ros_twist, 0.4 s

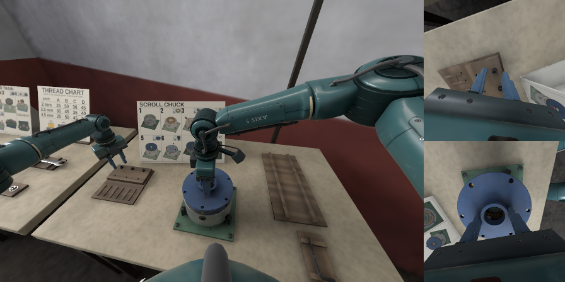R 400 22 147, 1 0 -100, -100 4 -1, 58. L 564 431 53, 0 0 -100, 79 -62 0, 33. Base. Camera 117 2 522, 80 2 -60, 2 -100 0

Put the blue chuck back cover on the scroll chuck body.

right_twist: {linear: {x: -0.002, y: 0.001, z: -0.008}, angular: {x: 0.00, y: 0.00, z: 0.00}}
right_gripper: {position: 0.049}
left_twist: {linear: {x: 0.000, y: 0.000, z: 0.000}, angular: {x: 0.00, y: 0.00, z: 0.00}}
left_gripper: {position: 0.033}
cmd_vel: {linear: {x: 0.000, y: 0.000}, angular: {z: 0.000}}
